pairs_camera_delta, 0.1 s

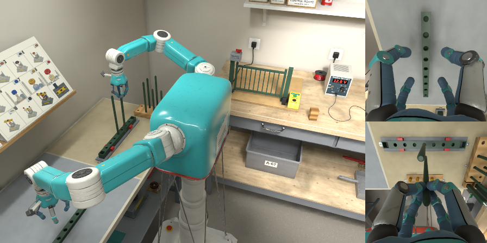R -318 -135 1595, 0 80 60, 91 -25 33, 6, tips 0 -10 122, 10 0 123, 0 9 123, -9 0 123. L -493 352 1192, 2 81 59, -90 27 -34, 68, tips 0 41 123, 41 0 123, 0 -41 123, -41 0 123. Base. Camera 1132, -1 -81 -59

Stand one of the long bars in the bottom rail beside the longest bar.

R: position x=-18 y=+23 z=-22 rotation rx=-0.1 ry=-0.1 rz=+0.0 grip=-6 thumb thumb_x=+0 thumb_y=+15 thumb_z=-10 index index_x=-25 index_y=+0 index_z=-18 middle middle_x=+0 middle_y=-24 middle_z=-17 ring ring_x=+26 ring_y=+0 ring_z=-18 | L: position x=+0 y=+0 z=+0 grip=+1 thumb thumb_x=+0 thumb_y=+0 thumb_z=-1 index index_x=+0 index_y=+0 index_z=+0 middle middle_x=+0 middle_y=+0 middle_z=+0 ring ring_x=+0 ring_y=+0 ring_z=+0 | base forward=+0 left=+0 turn_left=+0.0
